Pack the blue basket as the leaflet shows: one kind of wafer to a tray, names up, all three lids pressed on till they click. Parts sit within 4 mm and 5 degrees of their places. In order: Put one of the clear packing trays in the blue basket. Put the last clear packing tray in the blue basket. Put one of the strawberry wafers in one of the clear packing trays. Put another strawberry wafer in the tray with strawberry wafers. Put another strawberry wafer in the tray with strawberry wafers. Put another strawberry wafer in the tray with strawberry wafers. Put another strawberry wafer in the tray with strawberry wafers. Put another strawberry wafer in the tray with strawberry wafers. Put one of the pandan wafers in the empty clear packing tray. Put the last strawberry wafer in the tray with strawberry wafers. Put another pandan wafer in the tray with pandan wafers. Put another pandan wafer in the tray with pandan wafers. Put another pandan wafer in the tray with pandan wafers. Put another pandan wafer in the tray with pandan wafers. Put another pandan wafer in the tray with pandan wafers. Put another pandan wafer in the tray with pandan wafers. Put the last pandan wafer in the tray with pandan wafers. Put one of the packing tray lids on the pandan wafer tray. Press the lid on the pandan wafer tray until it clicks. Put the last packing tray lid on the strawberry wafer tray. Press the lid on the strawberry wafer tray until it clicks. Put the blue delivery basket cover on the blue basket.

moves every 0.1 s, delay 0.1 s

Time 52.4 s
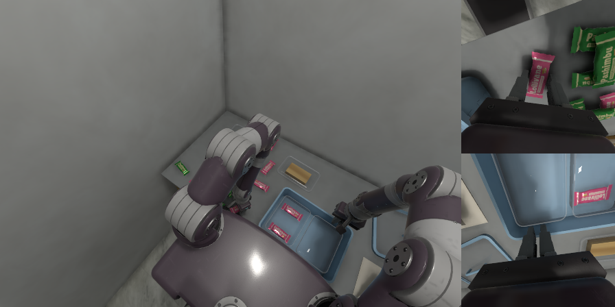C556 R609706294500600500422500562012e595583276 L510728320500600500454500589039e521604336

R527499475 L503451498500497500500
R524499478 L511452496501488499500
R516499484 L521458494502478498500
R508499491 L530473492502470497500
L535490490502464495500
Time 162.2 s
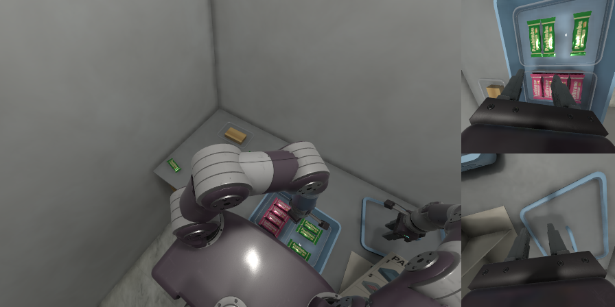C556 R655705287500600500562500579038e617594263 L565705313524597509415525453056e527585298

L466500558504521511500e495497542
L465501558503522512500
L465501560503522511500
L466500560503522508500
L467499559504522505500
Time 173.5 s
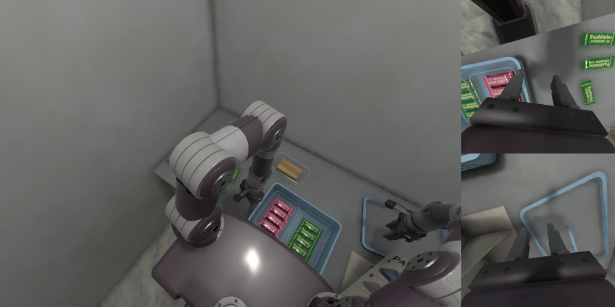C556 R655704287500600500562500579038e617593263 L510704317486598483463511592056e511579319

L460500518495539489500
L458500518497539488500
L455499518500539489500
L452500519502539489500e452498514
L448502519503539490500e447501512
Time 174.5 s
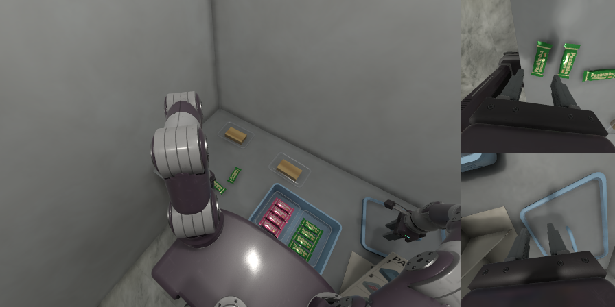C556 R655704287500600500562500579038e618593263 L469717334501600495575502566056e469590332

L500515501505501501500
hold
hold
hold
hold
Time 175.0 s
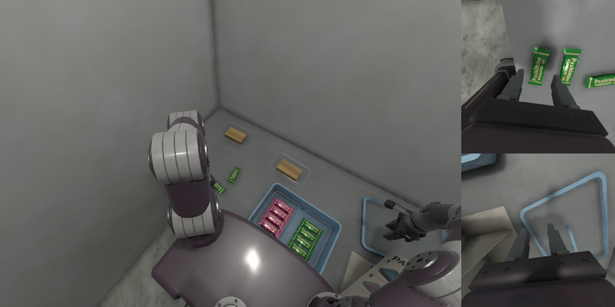C556 R655704287500600500562500579038e618593263 L469721335500600500575500566056e470595327

hold
L499510500
L499520501
L499521501
L499517500
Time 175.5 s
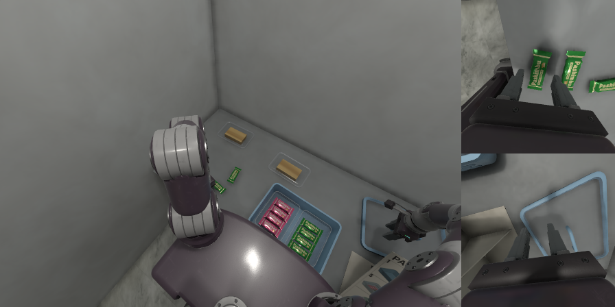C556 R655704287500600500562500579038e618593263 L468729335500600499575500566056e469602328

L499513499501500500500
L500510499
L500506499
hold
hold
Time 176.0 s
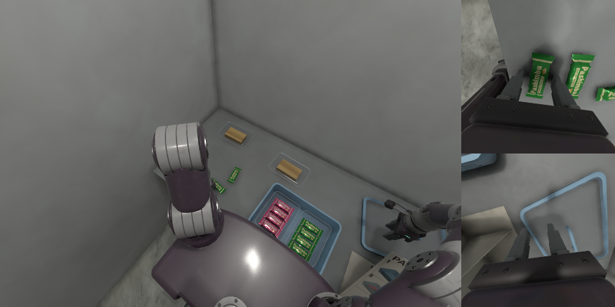C556 R655704287500600500562500579038e617593263 L468733335500600500575500566056e469607328

L499499499500500500481
hold
hold
hold
hold
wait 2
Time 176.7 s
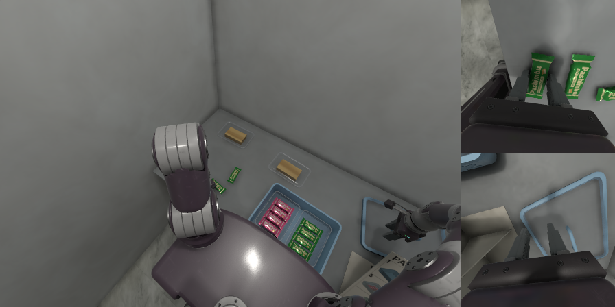C556 R655704287500600500562500579038e617593263 L468733335500600500575500566039e469607327

hold
L500487500
L500472500
L500459499
L501452498500499500500
L510451496500493500500
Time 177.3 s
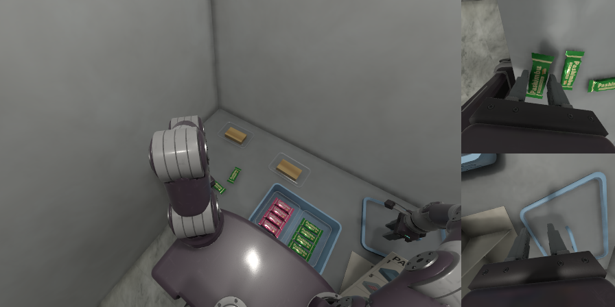C556 R655704287500600500562500579038e617593263 L468720335500600500575500566039e470590326

L522458493500485500500
L536473488499474499500
L547489484499466499500
L551497483499463499500
L550499485499462499500
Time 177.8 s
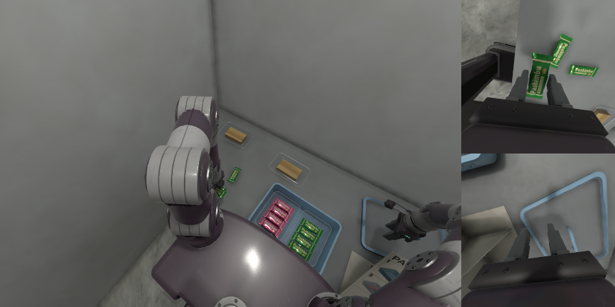C556 R655704288500600500562500579038e617594264 L486705330499600501540500592039e487578322

L549499486500462498500e537501482
L547499486500462498500e533501481
L546498486501462495500e524501474
L546498486502462493500
L546498485502462491500
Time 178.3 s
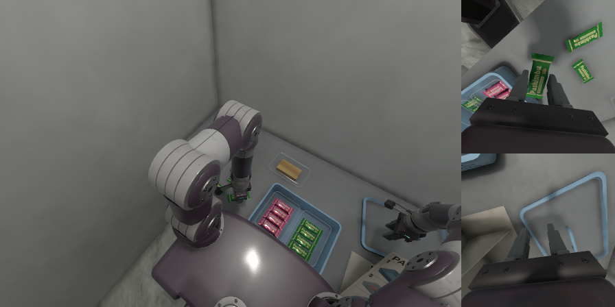C556 R655703287500600500562500579038e617592263 L514704322502600504463497593039e505577311

L546498484501463490500
L547499482499462489500
L548499481497462488500
L549499480495463488500
L550498479494463489500
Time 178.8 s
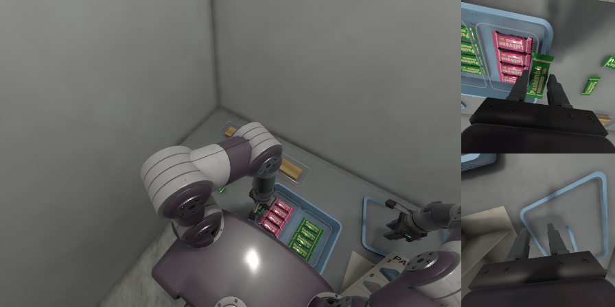C556 R655703288500600500562500579038e617592264 L540704312515598509412510546039e512581298

L550498479494463492500e528504486
L549498480495463494500
L549499481496463495500
L548499482497463494500
L548498484498462493500
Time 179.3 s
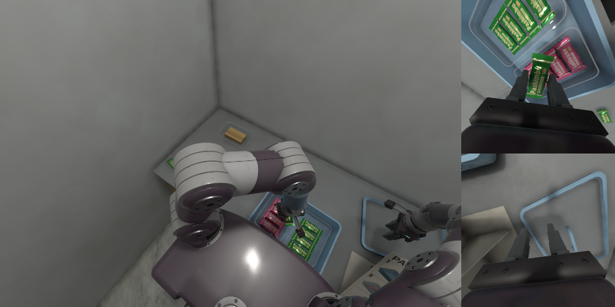C556 R655704288500600500562500579038e617593264 L564705303518597513403520484039e531584289

L547498487498463493500
L544500489498464492500
L540504490499467492500
L526513492499478494500
L512520496499489496500
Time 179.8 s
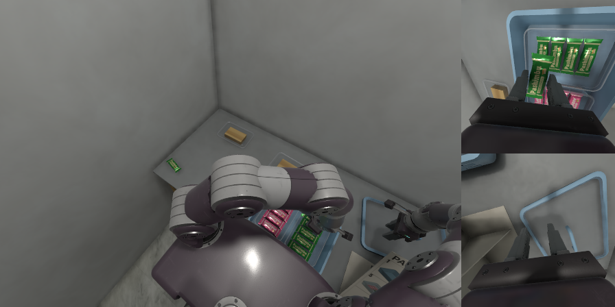C556 R655704288500600500562500579038e617593264 L588708297517596523438529427039e542592282

L504514499
hold
hold
hold
hold
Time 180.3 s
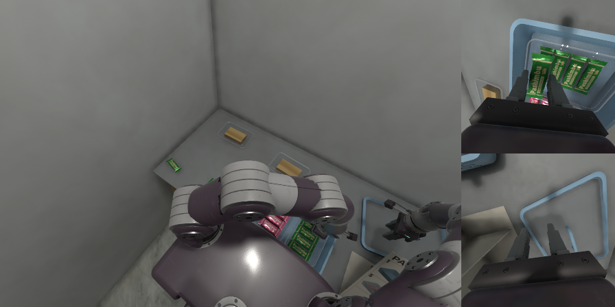C556 R655704288500600500562500579038e617593264 L589711297518595523441530425039e543596281

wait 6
L498499500
hold
hold
hold
L499509499
L499520499
L499526500
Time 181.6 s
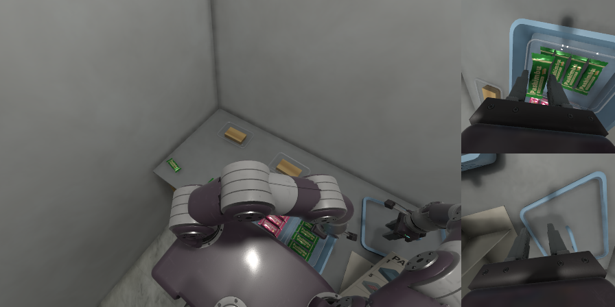C556 R655704288500600500562500579038e617593264 L589716296518596523441530425039e544600281

L500527500
L500521501
L499512501
L498505500
L498500499500500500503
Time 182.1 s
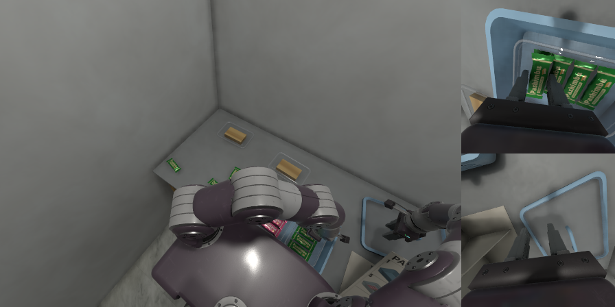C556 R655704288500600500562500579038e617593264 L590726297518596523441530425039e545610282

hold
L499499500
hold
L500499501500500499496
L500499502
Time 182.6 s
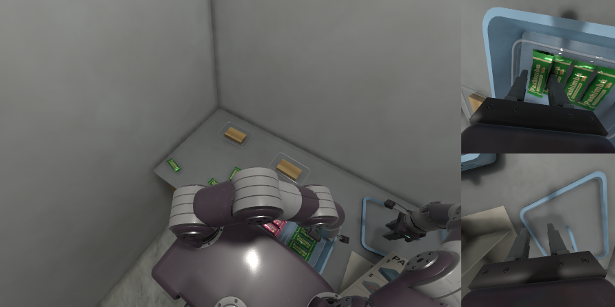C556 R655704288500600500562500579038e617593264 L590726297518595523441530425041e545610282

L500499501500500500500
L499499500
hold
L499499500
hold
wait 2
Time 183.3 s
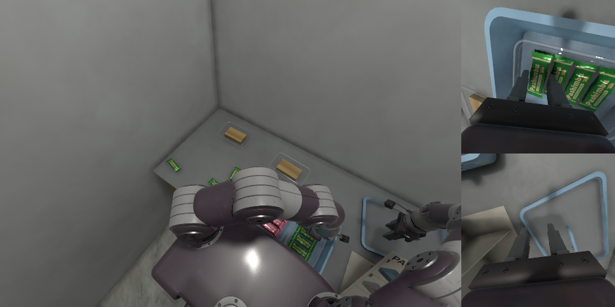C556 R655704288500600500562500579038e617593264 L590726297518596523441530425038e545610282

L496487497
L494474494
L490463492497501498500
L485457493495504496518
L474463507496510497500
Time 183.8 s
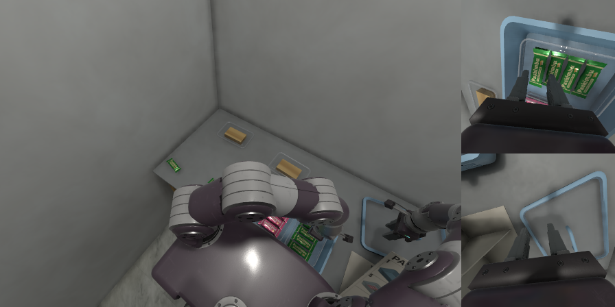C556 R654704288500600500562500579038e617593264 L586711294522596519440529425047e540595282

L463475523498515499500
L456487533501519501500
L452496539503521502500
L451500541503522505500
L450501541502521509500
